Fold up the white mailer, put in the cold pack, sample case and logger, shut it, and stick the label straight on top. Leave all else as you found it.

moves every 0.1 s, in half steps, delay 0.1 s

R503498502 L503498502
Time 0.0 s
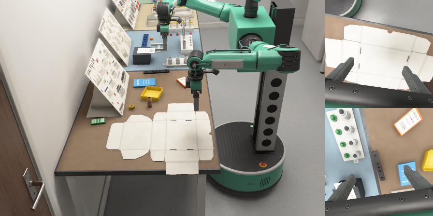C535 R499718725500600500496500400110e525675813 L532725581501600500496500400110e624665566

R503494502 L503494502
R502482501e500486497 L502482501e496488499
R502468501e500472497 L502466501e496472499
R503456502e500462497 L503454502e496464499
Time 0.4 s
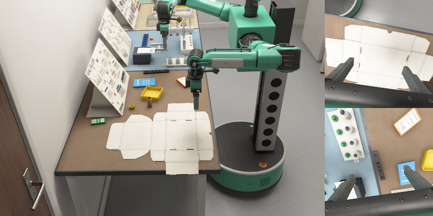C535 R498714725500600500496500400110e525671813 L532721581501600500496500400110e624662567

R503452502e500460497 L503450502e497464498
R503456502e500460497 L503454502e495464496
R502458501e498462496 L503458502e494462498
R502458501e500462497 L502458501e496462499
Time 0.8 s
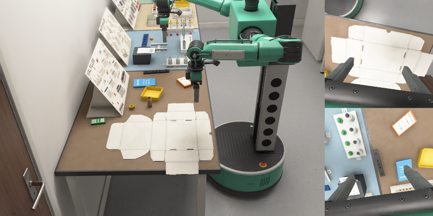C535 R499704725501600500496500400110e525662813 L532711581501600500496500400110e624653566

R503462502e498464499 L502462501e496466499
R503464502e498466499 L503464502e495468496
R503460502e498462499 L503458502e497462498
R503458502e500462497 L503458502e496460499
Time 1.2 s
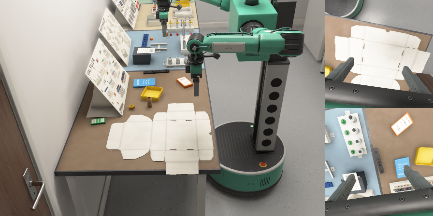C535 R499697725500600500496500400110e525656813 L532704581501600500496500400110e624647566

R502458504e500462497 L503458502e496464499
R500468503e497468498 L503466502e495468496
R502480501e497476498 L502478501e495474496
hold
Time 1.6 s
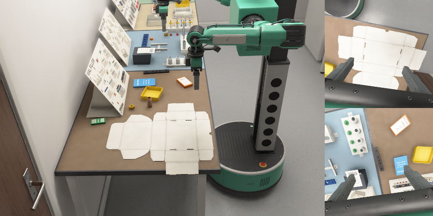C535 R498689726500600500496500400110e525648813 L532696581501600500496500400110e624639566

hold
hold
hold
hold
B500502499
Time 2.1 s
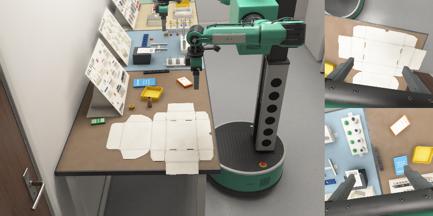C535 R498689725501600500496500400110e525646813 L532697581501600500496501400110e624637566

B499509496
B498519491
B497530487
L504502495 B496539483
